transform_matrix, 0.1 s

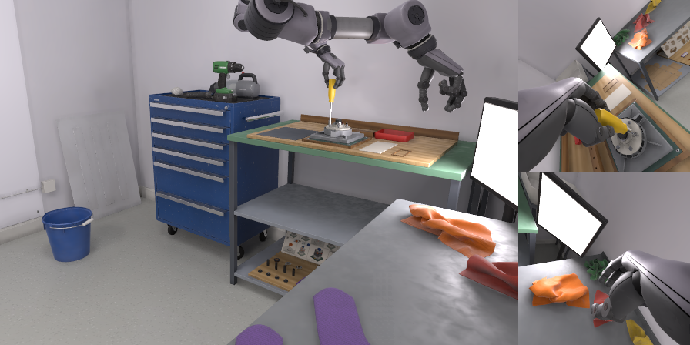R 381 -399 1119, 0 0 -100, 98 -18 0, 41, tips 15 19 124, 23 75 126, 5 75 125, -11 40 66, -27 38 59. L 383 411 1103, 3 4 -100, -65 76 1, 20, tips 15 -28 124, 22 -63 125, 5 -62 125, -12 -43 56, -28 -40 50. Base. Camera -206 -1330 1243, 15 95 -29, 99 -15 1
right matrix: 0.175 0.984 -0.002 0.381 0.984 -0.175 0.000 -0.399 -0.001 -0.002 -1.000 1.119; gripper: 0.041; thumb: 0.015 0.019 0.124; index: 0.023 0.075 0.126; middle: 0.005 0.075 0.125; ring: -0.011 0.040 0.066; little: -0.027 0.038 0.059
left matrix: -0.756 -0.654 0.031 0.383 -0.653 0.756 0.042 0.411 -0.051 0.011 -0.999 1.103; gripper: 0.020; thumb: 0.015 -0.028 0.124; index: 0.022 -0.063 0.125; middle: 0.005 -0.062 0.125; ring: -0.012 -0.043 0.056; little: -0.028 -0.040 0.050
base: 0.000 0.000 0.000

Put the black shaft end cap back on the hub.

right matrix: 0.177 0.984 -0.003 0.380 0.984 -0.177 0.000 -0.400 0.000 -0.003 -1.000 1.120; gripper: 0.042; thumb: 0.014 0.018 0.125; middle: 0.005 0.076 0.125; little: -0.027 0.037 0.059
left matrix: -0.981 -0.188 0.039 0.381 -0.188 0.982 0.012 0.410 -0.041 0.005 -0.999 1.100; gripper: 0.006; thumb: 0.020 -0.065 0.108; index: 0.020 -0.041 0.116; middle: 0.005 -0.047 0.118
